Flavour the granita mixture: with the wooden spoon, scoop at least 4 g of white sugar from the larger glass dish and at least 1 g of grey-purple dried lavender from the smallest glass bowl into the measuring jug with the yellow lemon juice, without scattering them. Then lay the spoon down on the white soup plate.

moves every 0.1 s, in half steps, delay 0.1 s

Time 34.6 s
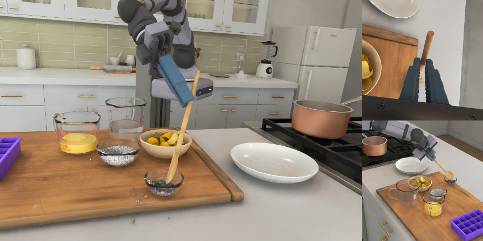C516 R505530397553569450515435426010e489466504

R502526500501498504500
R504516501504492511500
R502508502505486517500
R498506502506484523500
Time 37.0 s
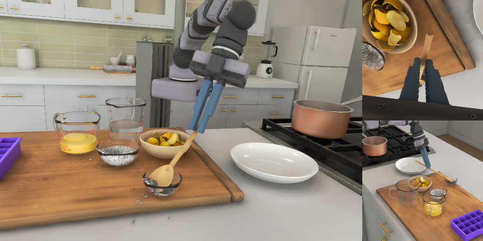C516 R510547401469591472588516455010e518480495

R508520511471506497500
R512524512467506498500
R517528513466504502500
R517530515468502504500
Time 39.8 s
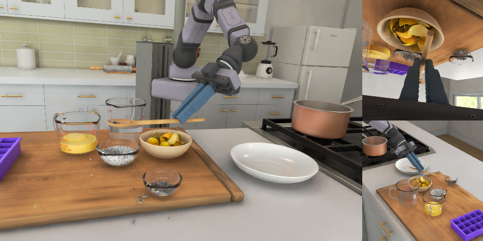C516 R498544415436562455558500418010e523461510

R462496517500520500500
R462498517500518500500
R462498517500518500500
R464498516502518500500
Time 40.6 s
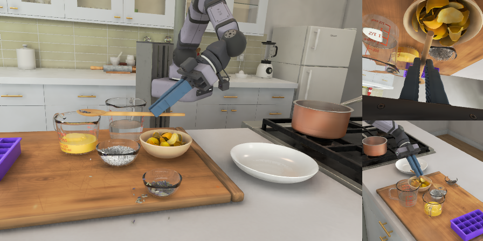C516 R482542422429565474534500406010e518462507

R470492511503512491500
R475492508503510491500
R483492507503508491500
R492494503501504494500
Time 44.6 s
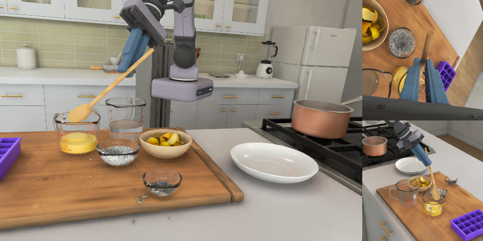C516 R467518417477578442446440441010e499445530

hold
hold
R507496503503494504500
R514492508506486509500
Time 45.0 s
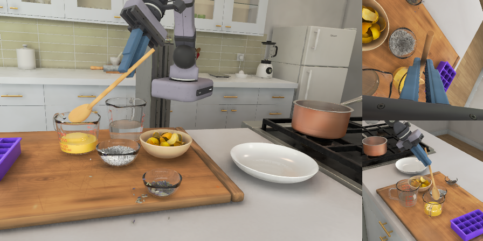C516 R467518417477578442446440440010e499445530

R518490511509478515500
R521492513513474518500
R522496512515474518500
R522498510513472518500
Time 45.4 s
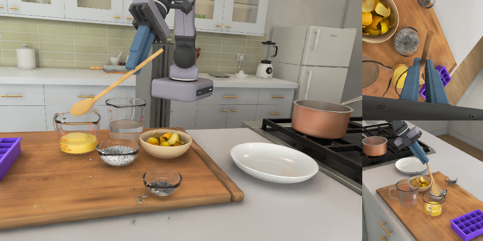C516 R471516419478580445464441428010e500444532

R520502509514472520500
R518504509516472520500
R517506505515472518500
R515510503515472518500
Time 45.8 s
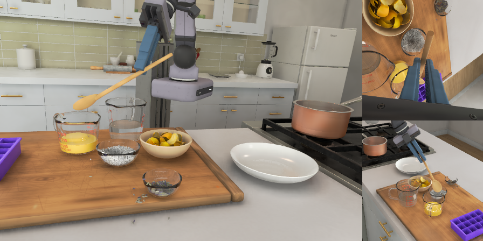C516 R475517421477583449489446417010e501444532

R515512503516472520500
R514512502516472520500
R512514500516472520500
R512514498516472520500
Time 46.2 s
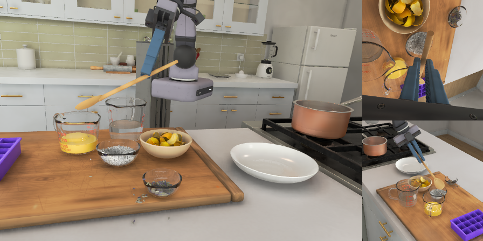C516 R479519422476585454515456411010e502445529

R510516498516472520500
R510514498515472518500
R508514497515472518500
R507514495516472520500
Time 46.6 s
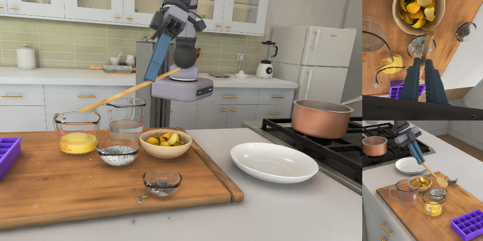C516 R481522421473587459539471413010e504447526

R507514495516472520500
R507514495516472520500
R507512495515472518500
R505512493515472518500
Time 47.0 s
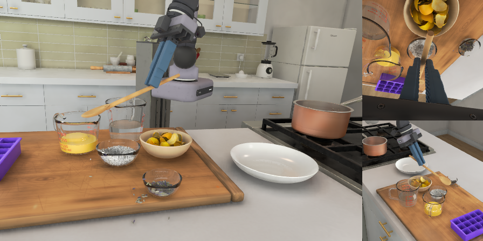C516 R482525420468587463560488421010e505449521

R505510493516472520500
R505510493516472520500
R505508491515472518500
R505508491515472518500
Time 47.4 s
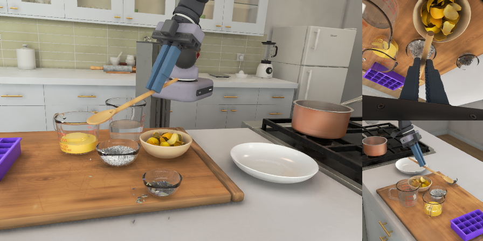C516 R483528419464587467576507435010e507452517

R503504491516472520500
R503502491516472520500
R505502491515472518500
R504502489515472518500
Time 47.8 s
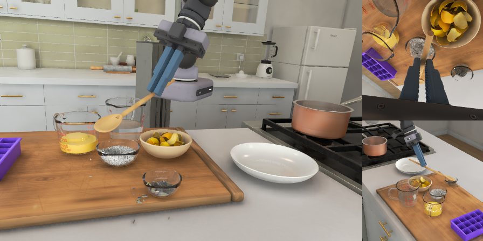C516 R484529417459586469586525455010e508454514

R502498489515472518500
R502496489516472520500
R502496489516472520500
R502496489515472518500
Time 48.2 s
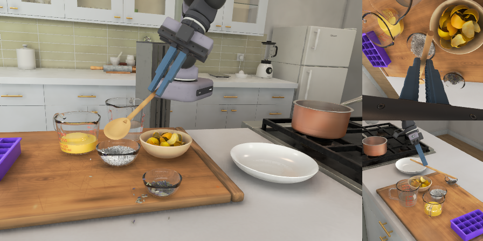C516 R485528414454583470588541478010e510457511

R502494487515472518500
R502492487515472518500
R504492487515472518500
R506490487516472520500
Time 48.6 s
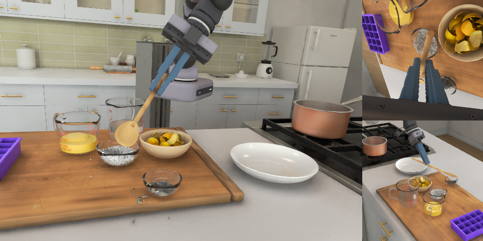C516 R485527412449581469584554502010e512459508

R504490487518472519500
R503490485517472517500
R503490483515472518500
R503490483516472520500
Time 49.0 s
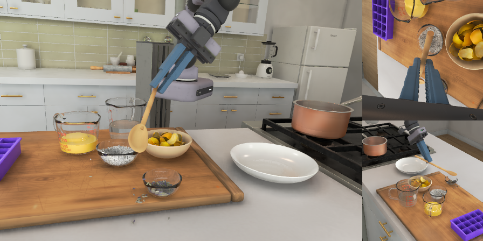C516 R486524409445577468573563527010e514462506

R505490483516472520500
R507492481516474520500
R505494481516474520500
R507496481516472520500
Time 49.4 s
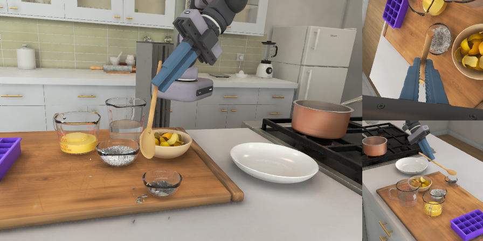C516 R487523405441573466556567548010e516465504

R508498478516472520500
R508500478515476518500
R507502481513480514500
R505502483508484513500
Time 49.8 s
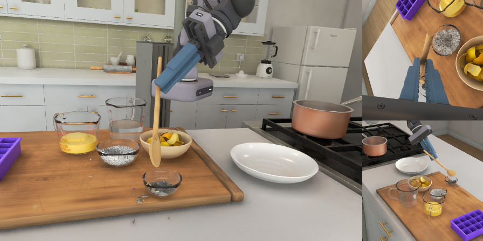C516 R489522400438569463536567566010e518469501

R503500491503490508500
hold
R500500500
hold
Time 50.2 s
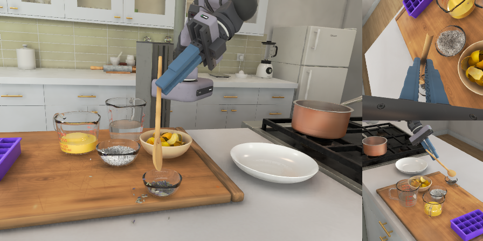C516 R489523399437567461528566569010e518470500

hold
R502504500501494508500
R502508500500488514500
R502510500499486518500
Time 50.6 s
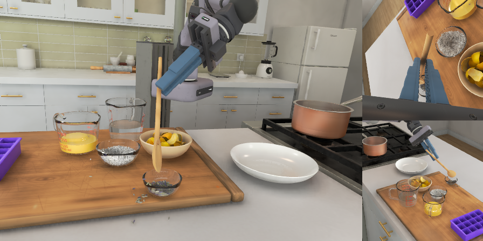C516 R489523398436565460524567571010e519470501

R502510500499486518500
R502510500501486518500
R504508499501486518500
R504510499499486518500
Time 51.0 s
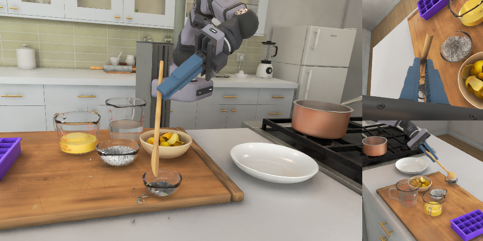C516 R489525398432556453507569572010e520467503

R504510499499484518500
R504510497500484520500
R504510499499486518500
R504516499501488516500
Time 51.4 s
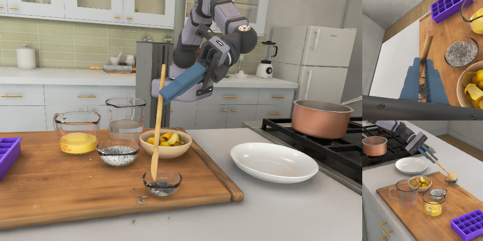C516 R490527398430546445488569572010e521465505

R502518500500492512500
R500526498501496506500
R498528498500500498500
R496518501500506490500
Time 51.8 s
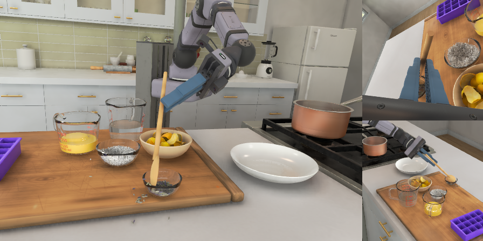C516 R491532397430541441480567571010e522467504

R494508503501512484500
R492506503502518475500
R492506503501522471500
R494504501501522469500
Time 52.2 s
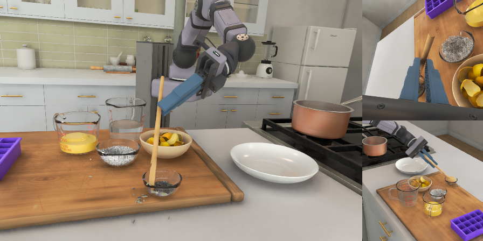C516 R489534398431551448497569572010e521468503

R496504501501522471500
R496502503501522471500
R496502503501524471500
R494502503503522471500
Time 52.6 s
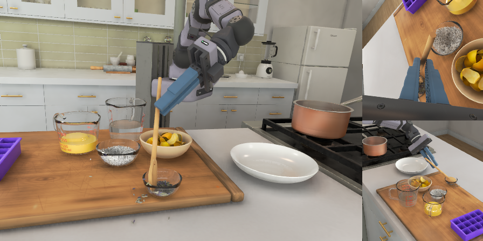C516 R489534399436566460525567570010e519470500

R498504502503520471500
R502506502501518473500
R508506501499516474500
R511508502497514474500
